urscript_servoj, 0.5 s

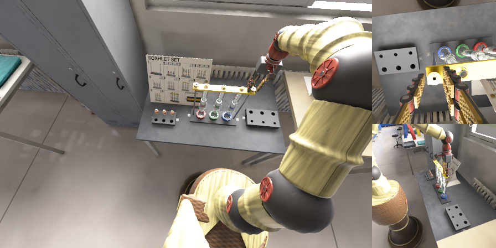R joints 0 12 26 84 0 58 -7, 628 0 1108, 0 0 -100, -12 99 0, 36. Torso joints 268. Base. Camera 36 209 1737, 40 12 -91, 29 -96 0
servoj([0.0019, 0.2128, 0.4484, 1.4574, 0.0010, 1.0176, -0.1274])
rq_move(185)
set_torso([0.268])
set_base([0.000, 0.000, 0.0000])

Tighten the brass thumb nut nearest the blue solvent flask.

servoj([-0.0011, 0.2144, 0.4478, 1.4567, -0.0012, 1.0202, -1.2810])
